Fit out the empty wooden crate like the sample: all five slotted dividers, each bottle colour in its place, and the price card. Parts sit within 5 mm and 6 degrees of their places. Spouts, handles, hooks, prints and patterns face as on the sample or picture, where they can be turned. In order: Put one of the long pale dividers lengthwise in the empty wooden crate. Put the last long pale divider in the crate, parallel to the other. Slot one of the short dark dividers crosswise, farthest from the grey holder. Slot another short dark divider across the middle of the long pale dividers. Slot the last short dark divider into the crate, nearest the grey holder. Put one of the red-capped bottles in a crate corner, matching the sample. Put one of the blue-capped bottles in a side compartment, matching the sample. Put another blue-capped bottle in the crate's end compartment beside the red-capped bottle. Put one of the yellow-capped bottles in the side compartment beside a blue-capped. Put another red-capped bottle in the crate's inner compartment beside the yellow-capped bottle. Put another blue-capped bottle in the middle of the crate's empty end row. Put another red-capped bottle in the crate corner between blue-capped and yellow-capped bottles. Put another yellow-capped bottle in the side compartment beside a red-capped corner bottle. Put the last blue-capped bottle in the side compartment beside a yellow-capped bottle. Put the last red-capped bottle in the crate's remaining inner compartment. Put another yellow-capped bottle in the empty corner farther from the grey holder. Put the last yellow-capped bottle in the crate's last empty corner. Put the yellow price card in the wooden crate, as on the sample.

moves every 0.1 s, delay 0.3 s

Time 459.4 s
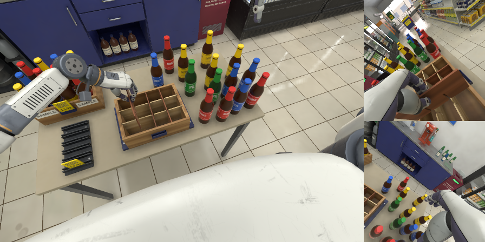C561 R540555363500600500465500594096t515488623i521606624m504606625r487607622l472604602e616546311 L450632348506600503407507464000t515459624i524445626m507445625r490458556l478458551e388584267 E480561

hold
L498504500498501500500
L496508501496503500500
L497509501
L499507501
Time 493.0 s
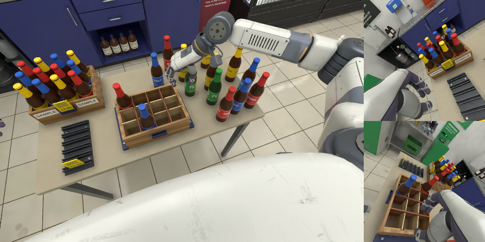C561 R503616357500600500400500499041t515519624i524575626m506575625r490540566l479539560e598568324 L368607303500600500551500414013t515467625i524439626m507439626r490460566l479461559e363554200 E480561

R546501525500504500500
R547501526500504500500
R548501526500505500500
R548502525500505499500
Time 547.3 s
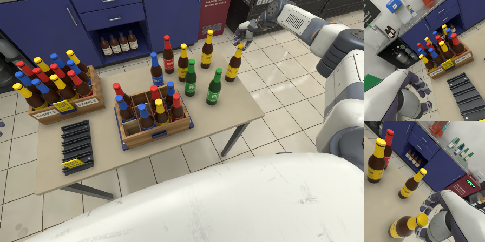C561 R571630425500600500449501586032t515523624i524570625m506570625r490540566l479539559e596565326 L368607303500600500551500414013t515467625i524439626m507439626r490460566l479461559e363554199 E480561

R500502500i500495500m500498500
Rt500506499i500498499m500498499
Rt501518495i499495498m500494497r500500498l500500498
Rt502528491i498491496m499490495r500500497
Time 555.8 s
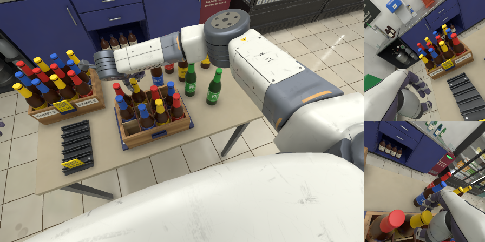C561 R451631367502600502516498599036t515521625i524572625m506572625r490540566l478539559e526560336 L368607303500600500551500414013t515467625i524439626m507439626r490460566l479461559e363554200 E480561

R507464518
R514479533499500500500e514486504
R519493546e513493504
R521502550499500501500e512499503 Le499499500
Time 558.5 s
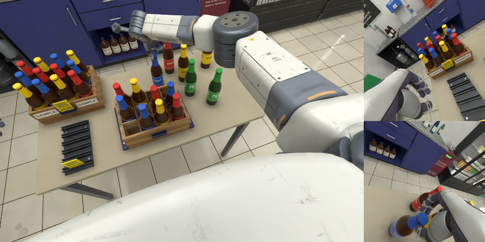C561 R468630408501600500516500599030t515526624i524570625m506571625r490540566l479540559e531562337 L368607303500600500551500414013t515467625i524439626m507439626r490460566l479461559e363553200 E480561

Rt500501499i500498499m501500500
R500502499t501512497i499494498m499496498r500500498l500500499
Rt502523492i498490496m499491496r500500497l500500497
Rt503528490i498486496m499487495
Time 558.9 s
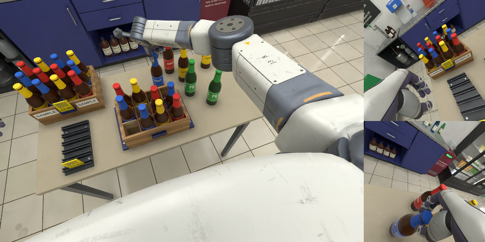C561 R468634409501600500516500599024t515528625i524566626m507567625r490540566l479540559e529564336 L368607303500600500551500414013t515467625i524439626m507439626r490460566l479461559e363553200 E480561

Ri498485496r500500497
Rr500500497l501500498
R500500500r500500497l501501498
R500495500r500500497l501501498
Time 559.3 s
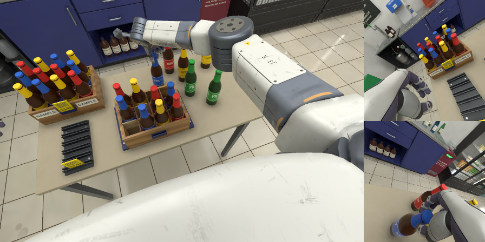C561 R468634409501600500516500599021t515530624i524566625m506566625r490540564l479540557e529564336 L368607303500600500551500414013t515467625i524439626m507439626r490460566l479461559e363553200 E480561

R500486500500499500500t503526490r500500497l500500498
R500469499500497501500
R500454496500496501500r500501497l500500498
R500445488500495500500e520468508
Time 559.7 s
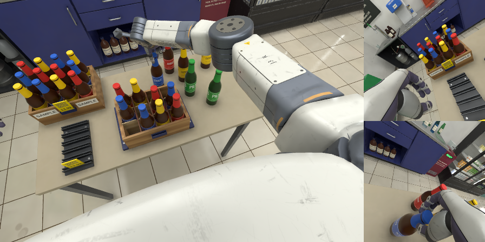C561 R468634408501600500516500599020t515530624i524565626m506566625r490540561l479540555e529563336 L368607303500600500551500414013t515467625i524439626m507439626r490460566l479461559e363553200 E480561

R499446479500494500500e522468507
R499452470500494500500r499501499l500501499e526471505
R499460462500494500500e524475503
R499465455500495500500
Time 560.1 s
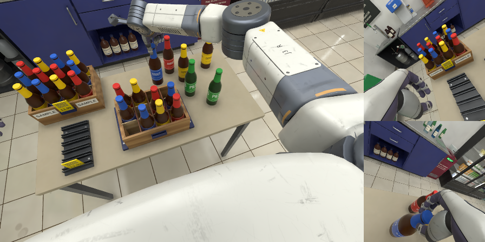C561 R468618406500600500511500599020t515530624i524565626m506566625r491541557l479540552e536555339 L368607302500600500551500414013t515467625i524439626m507439626r490460566l479461559e363553199 E480561

R499471452499495500500i497485495r500502499l500501499
R499478452499495500500
R499487455499495500500
R499504470499495500500e507498500
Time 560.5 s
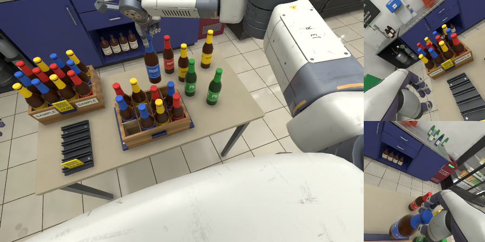C561 R468600389500600501502499600020t515530624i524565626m506566625r490541556l478541551e549542340 L368607303500600500551500414013t515467625i524439626m507439626r490460566l479461559e363553199 E480561

R499518486499496500500
R499520496
R500514500500499500500
R500505500500499500500
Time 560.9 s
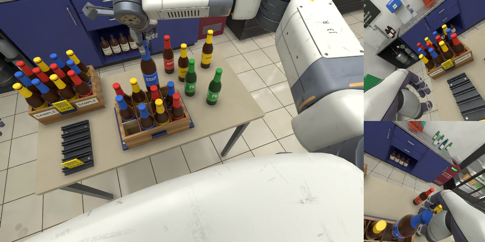C561 R467598374500600500494500600020t515530624i523565626m506566625r490543556l478542551e552542341 L368607303500600500551500414013t515467625i524439626m507439626r490460566l479461559e363553200 E480561

R500500499
hold
hold
hold
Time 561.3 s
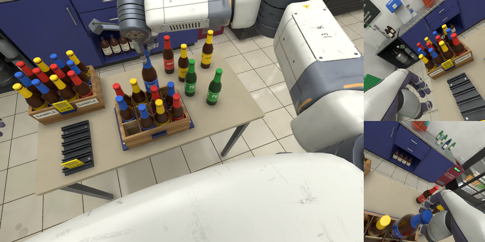C561 R467604373500600499493501600020t515530624i523565626m506566625r490543556l478542551e552544340 L368607302500600500551500414013t515467625i524439626m507439626r490460566l479461559e363553199 E480561

hold
R500503499501500500500
R500509498502499500500
R501516498
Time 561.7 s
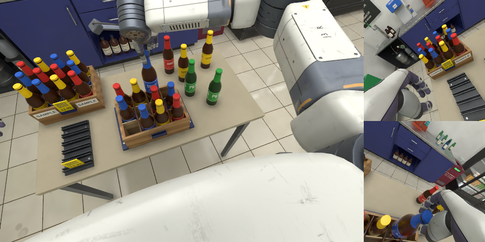C561 R467604373500600499493501600020t515530624i523565626m506566625r490543556l478542551e552544340 L368607303500600500551500414013t515467625i524439626m507439626r490460566l479461559e363553199 E480561

R501521499501498500500
R500529500500497500500e499512500
R500535500500497500500e500516499
R500537499e498519499 Le500500499
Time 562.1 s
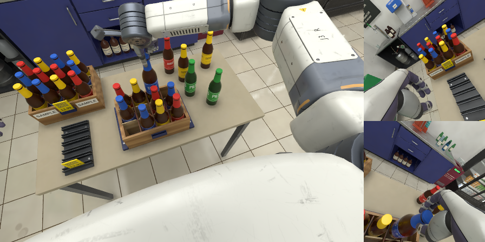C561 R467609373500600501492499600020t515530624i523565626m506566625r490543556l478542551e552548341 L368607303500600500551500414013t515467625i524439626m507439626r490460566l479461559e363553200 E480561

R500535498e495517499
R500528499
R500517500t502520493i499489496m500491496
R501511500t501507498i500496499m500497499
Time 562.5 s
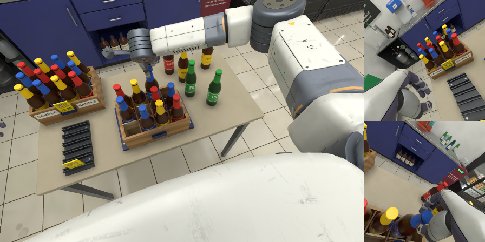C561 R467623373500600501488499599020t515530624i523565626m506566625r490543556l478542551e551554340 L368608303500600500551500414013t515467625i524439626m507439626r490460566l479461559e363553199 E480561

R501505501t500499500i500501500m500501500
Rt500497500i499503500m500503500
Rt500496500i499505500m500505500
Rt500493500i500507500m500507500r500498504l500498504
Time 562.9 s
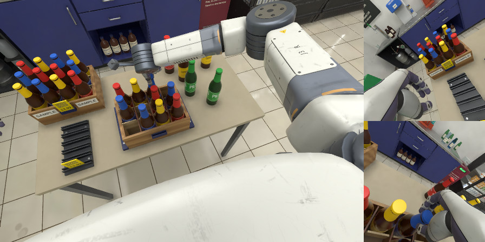C561 R467632373500600501488499599022t515529624i524566626m506567625r490543556l478542551e550558340 L368607303500600500551500414013t515467625i524439626m507439626r490460566l479461559e363553199 E480561

R501501500t500494500i500504500m500503500r500499504l500499503
Rt500495500r500498507l501498506
Rt500499500r500500504l500500503
R500495500r500500504l500500503
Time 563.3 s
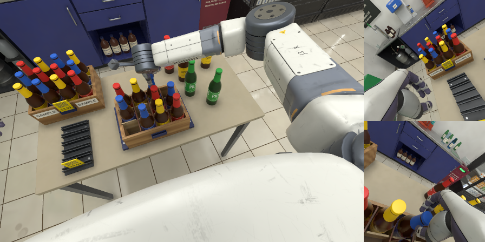C561 R467632373500600501488499599032t515524624i523571626m506572625r490543556l478542551e550559340 L368607303500600500551500414013t515467625i524439626m507439626r490460566l479461559e363553200 E480561

R500488500t501500500i500501500m500501500r500500502l500500502
R500478500t500499500r500500502
R500471500i500502500m501502500
R499470500r500499501l500500501e505484501
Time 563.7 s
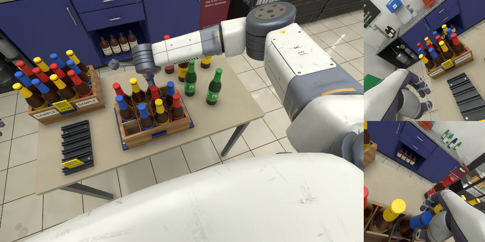C561 R468630373500600501488499599037t515520624i523572626m506572625r490541563l478540557e550558340 L368607303500600500551500414013t515467625i524439626m507439626r490460566l479461559e363553200 E480561

R500475500t500499500r500499501e502484501
R500483500m500501500
R500490500r500500501l501499501
R500495500
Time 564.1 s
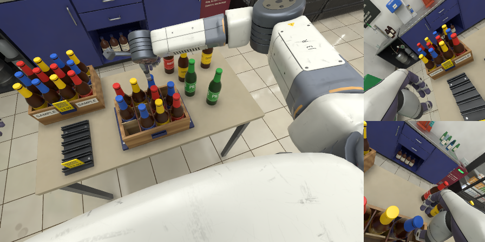C561 R468621373500600501488499599039t515520624i523574626m507574625r490541565l478540558e552553341 L368607303500600500551500414013t515467625i524439626m507439626r490460566l479461559e363553200 E480561

hold
hold
hold
B501500504
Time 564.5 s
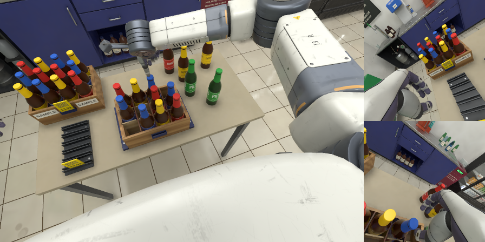C561 R468616373500600501488499599041t515519624i523575626m507575625r490540566l479539560e552550341 L368607303500600500551500414013t515467625i524439626m507439626r490460566l479461559e363553200 E480561

B504500515
B508500531
B512500546
B515500558
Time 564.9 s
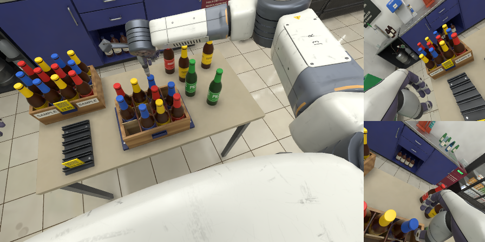C561 R467616373500600501488499599041t515519624i523575626m507575625r490540566l479539560e552550341 L368607303500600500551500414013t515467625i524439626m507439626r490460566l479461559e362553200 E480561

B517499566
R499500500 B517497570
B516497567
B515497563
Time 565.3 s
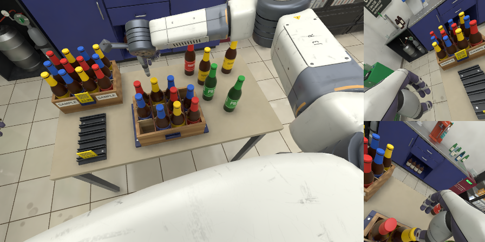C561 R468616373500600501488499599041t515519624i523575626m507575625r490540566l479539560e556550338 L368607303500600500551500414013t515467625i524439626m507439626r490460566l479461559e362553202 E480561

B513496553
B510497539
B506498524
hold
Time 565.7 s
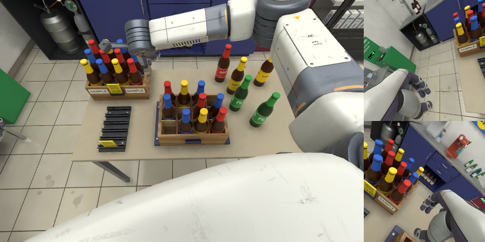C561 R468616373500600501488499599041t515519624i523575626m507575625r490540566l479539560e552550341 L368607303500600500551500414013t515467625i524439626m507439626r490460566l479461559e363553200 E480561

hold
hold
hold
hold
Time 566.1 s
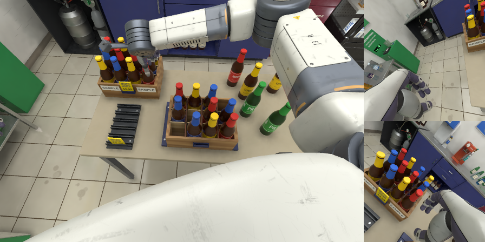C561 R468616373500600501488499599041t515519624i523575626m507575625r490540566l479539560e552550341 L368607303500600500551500414013t515467625i524439626m507439626r490460566l479461559e363553199 E480561

hold
hold
hold
R507500503500499500500
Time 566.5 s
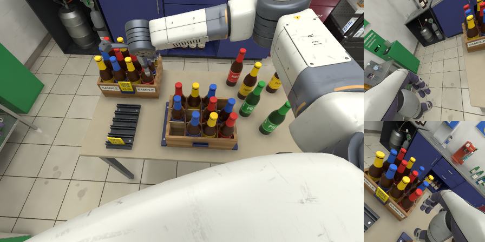C561 R468616373500600501488499599041t515519624i523575626m507575625r490540566l479539560e552550341 L368607303500600500551500414013t515467625i524439626m507439626r490460566l479461559e363553200 E480561

R516500506500497500500
R529501512500495500500
R541501517500493500500
R548501520500491500500e549497492
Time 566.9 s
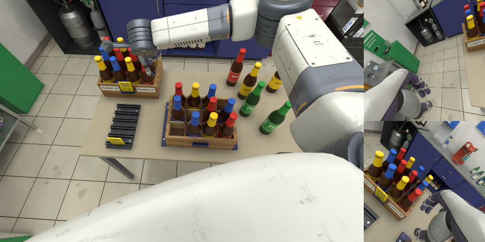C561 R471616374500600501487499599041t515519624i523575626m507575625r490540566l479539560e556550341 L368607303500600500551500414013t515467625i524439626m507439626r490460566l479461559e363553200 E480561

R550501520499491500500e549495489
R550501520499491500500e546495487
R548502519500491500500e543497485
R547501520500491500500e539498484
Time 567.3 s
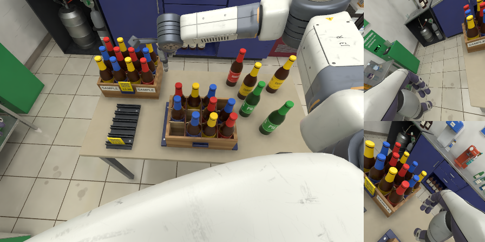C561 R486616381500600501476499597041t515519624i523575626m507575625r490540566l479539560e569550339 L368607303500600500551500414013t515467625i524439626m507439626r490460566l479461559e363553199 E480561

R549501521500491500500e536498483
R551501521500491500500e534499482
R550501520500491500500e529498484
R549501520500491500500
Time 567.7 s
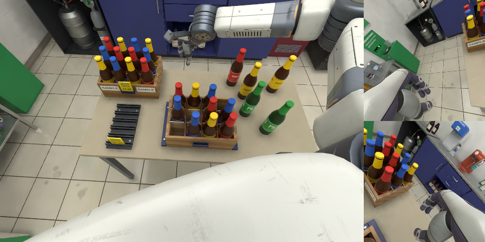C561 R507617389500600501464499593041t515519624i523575626m507575625r490540566l479539560e588548333 L368607303500600500551500414013t515467625i524439626m507439626r490460566l479461559e363553200 E480561

R549501520500491500500
R548502520500491500500
R549501521500491500500
R550501521500490500500
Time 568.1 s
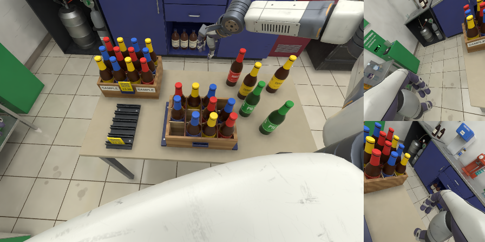C561 R528617398500600501452499588041t515519624i523575626m507575625r490540566l479539560e600548326 L368607303500600500551500414013t515467625i524439626m507439626r490460566l479461559e363553200 E480561

R550503520500490500500
R548505519500491499500
R545507519500492499500e497509502
R540508517500492500500e493508505
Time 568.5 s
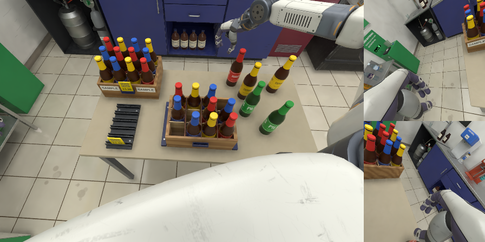C561 R552618408499600500439499579041t515519624i523575626m507575625r490540566l479539560e607551320 L368607303500600500551500414013t515467625i524439626m507439626r490460566l479461559e363553200 E480561

R531508513500493500500
R522508509500494500500
R513506505
R506503502
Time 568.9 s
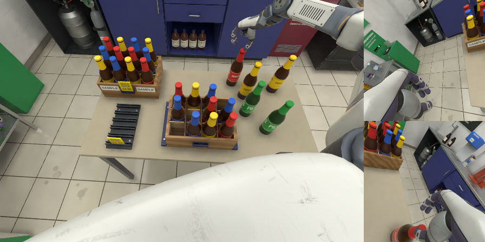C561 R569621415499600500431500573041t515519624i523575626m507575625r490540566l479539560e605555322 L368607303500600500551500414013t515467625i524439626m507439626r490460566l479461559e363553199 E480561

hold
hold
hold
R500507501m500499500
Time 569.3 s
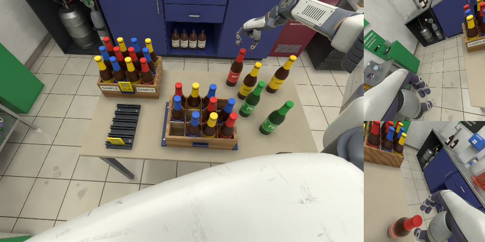C561 R572623416499600500429500570041t515519624i523575626m507575625r490540566l479539560e603557323 L368607303500600500551500414013t515467625i524439626m507439626r490460566l479461559e363553200 E480561

R500515501t500505500i500495500m500495500
R500522500
R500523500i500497500m500499500
R500518500t501512497i500493498m500495498r500500498l500500498
R500513500t500504500i500494500m500495500r499500500l500500499
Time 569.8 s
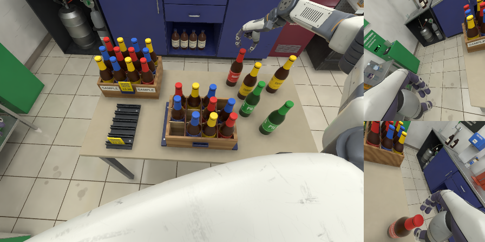C561 R572626416499600500429500571039t515520624i523574626m507574625r490540566l479539560e602558323 L368607303500600500551500414013t515467625i524439626m507439626r490460566l479461559e363553200 E480561

R501507500m500496500r499500500l500500501
R500504500500499499500t499495501i500502500m500497501r500500501l500500501
Rm500496500
R500502500500500500500m500496500
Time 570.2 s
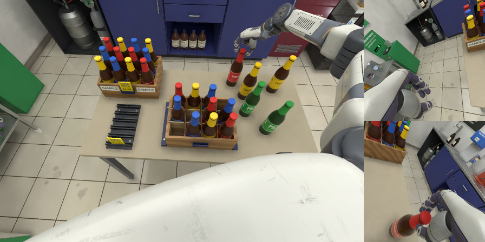C561 R572634416499600500429500571024t515527624i524567625m507567625r490540565l479539559e600562324 L368607303500600500551500414013t515467625i524439626m507439626r490460566l479461559e363553200 E480561

R500501500t501509498i500494499m500497499r500500499
Rt502521495i499488498m499494497r500500497l500500497
Rt502525493i499486497m499492496l501500497
Rt501518495i499490498r500500497
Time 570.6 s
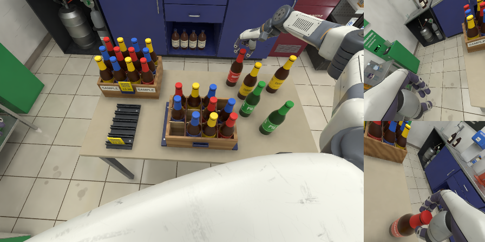C561 R572634416500600500429500570028t515524624i524569625m507564625r490540566l479539560e600563324 L368607303500600500551500414013t515467625i524439626m507439626r490460566l479461559e363553199 E480561

R500499500i498489497r500500497l501501498
R500493500t502517495l501501498
R500484500r500500497l500500498
R500468501t502519494m500491496r500500497l500500498
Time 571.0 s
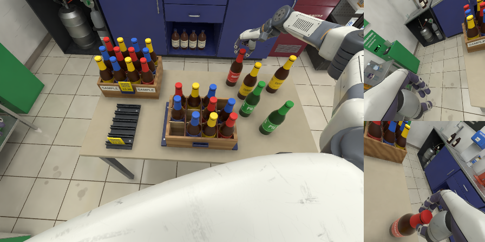C561 R572634416500600500429500570021t515529624i524566625m506564625r490540563l479539557e600563324 L368607303500600500551500414013t515467625i524439626m507439626r490460566l479461559e363553200 E480561

R500454500501501500500t502522493i498487496m500490496l500500498e511475496
R499444498501502500500t503525491i498486495m500489495r500501497l500501498
R498441496500502500500t503526491i498485495m500488495l500501498
R495442493t503527490i498484495m500487495
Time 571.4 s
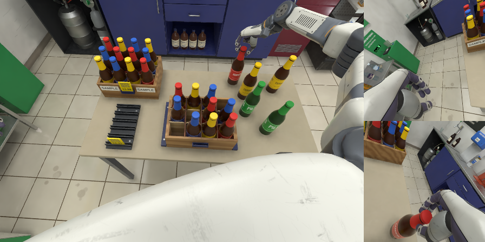C561 R572629416500600500429500570021t515528624i524566625m506564624r490540560l479540554e601560323 L368607302500600500551500414013t515467625i524439626m507439626r490460566l479461559e362553199 E480561

R491444490500501500500r500501499l500501499
R486447484500502500500
R481452477
R476457470500501500500r499501499e514485485
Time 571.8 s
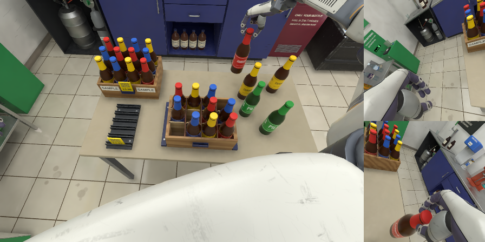C561 R571606415500600500430500572021t515528624i524565625m506563625r490541557l478541552e607550320 L368607303500600500551500414013t515467625i524439626m507439626r490460566l479461559e363553199 E480561

R473463466500501500500e514488484
R469471462499502501500e512492486
R467478460
R466483458499501500500
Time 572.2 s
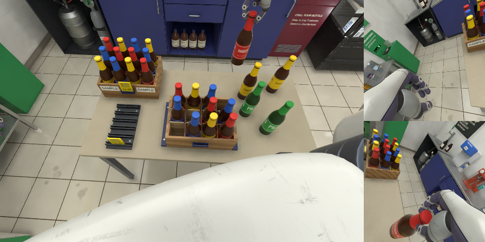C561 R564586406500600501432500573021t515528624i524565625m507563625r490542556l478542551e613543314 L368607303500600500551500414013t515467625i524439626m507439626r490460566l479461559e363553199 E480561

R466484457500501500500
R465485457500501500500
R465485457
R465486457499501500500
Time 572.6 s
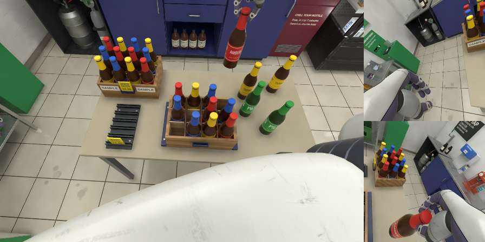C561 R551576389500600500434500575021t515528624i524565625m507563625r490542556l478542551e618541309 L368607303500600500551500414013t515467625i524439626m507439626r490460566l479461559e363553199 E480561

R465486457499502501500e496490503
R465488457
R465493457500501500500
R467505459500502500500
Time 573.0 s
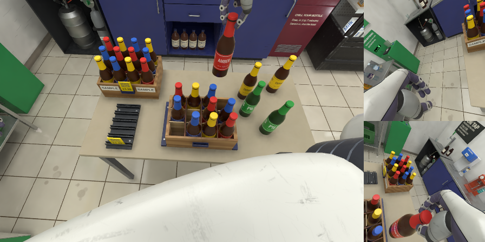C561 R536571372500600500435500576021t515528624i524565625m507563625r490542556l478542551e618540307 L368607303500600500551500414013t515467625i524439626m507439626r490460566l479461559e363553199 E480561

R469518462
R476534471499502500500
R484544480499502500500
R492549489e496511506
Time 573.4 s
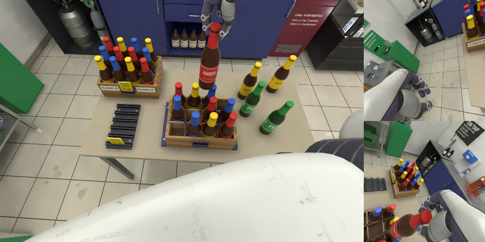C561 R520571352500600501437499578021t515528624i524565625m507563625r490542556l478542551e614536312 L368607303500600500551500414013t515467625i524439626m507439626r490460566l479461559e363553200 E480561

R497548495500501500500e498511504
R500540499t504527490i497484494r500501500
R500531499500501500500
R499520499
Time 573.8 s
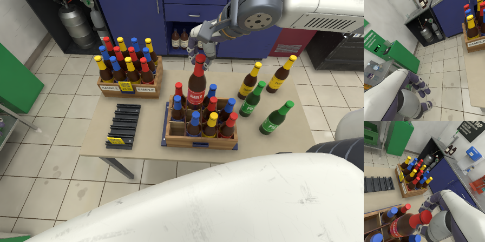C561 R514590344500600500439500579020t515529624i524565625m507563625r490542556l478542551e612541315 L368607303500600500551500414013t515467625i524439626m507439626r490460566l479461559e363553199 E480561

R500511499
R500504500
hold
hold
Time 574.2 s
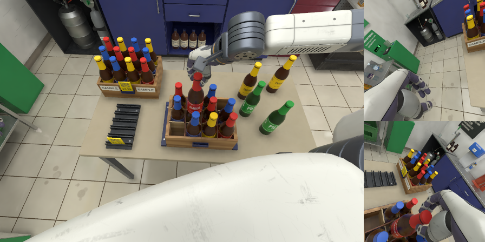C561 R514602344500600500440501580021t515528624i524565625m507563625r490543556l478542551e611544316 L368607303500600500551500414013t515467625i524439626m507439626r490460566l479461559e363553199 E480561

hold
hold
hold
R500497499
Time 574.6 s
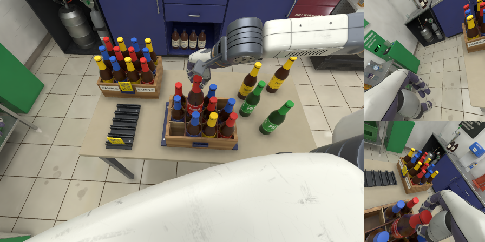C561 R514603344500600500440500580021t515528624i524565625m507563625r490543556l478542551e611544316 L368607303500600500551500414013t515467625i524439626m507439626r490460566l479461559e363553199 E480561

hold
hold
hold
R500504500501500501500
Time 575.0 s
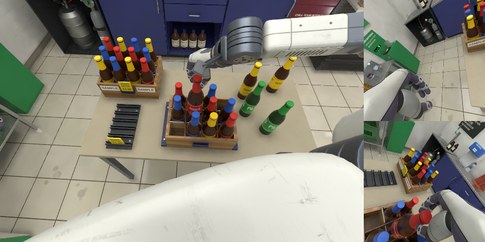C561 R514603344500600500440500580021t515528624i524565625m507563625r490543556l478542551e611544316 L368607303500600500551500414013t515467625i524439626m507439626r490460566l479461559e363553199 E480561

R500510500
R501516500501499501500
R500521500500498500500
R500528500500497500500
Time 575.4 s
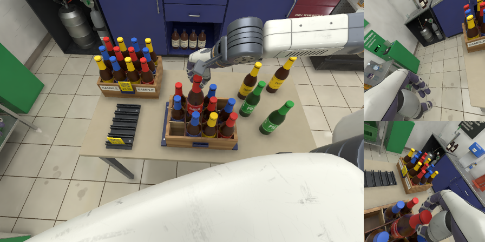C561 R514604344500600500440500580021t515528624i524565625m507563625r490543556l478542551e611545316 L368607303500600500551500414013t515467625i524439626m507439626r490460566l479461559e363553199 E480561

R500535499500497500500e497510503
R500538499e496511504
R500536499e494512505
R500527499
